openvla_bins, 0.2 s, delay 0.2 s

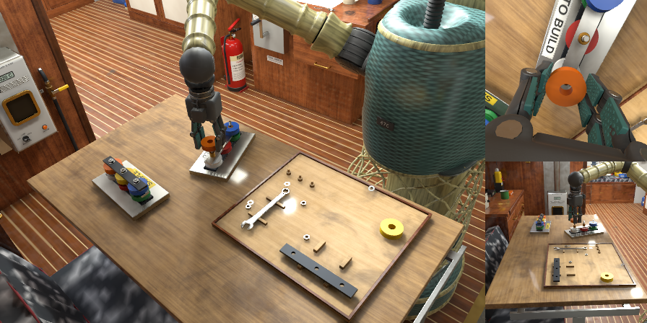R -90 -58 1166, 8 76 65, 95 14 -28, 48. Camera 1653, -9 -76 -64

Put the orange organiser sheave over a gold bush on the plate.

128 131 131 128 128 128 97
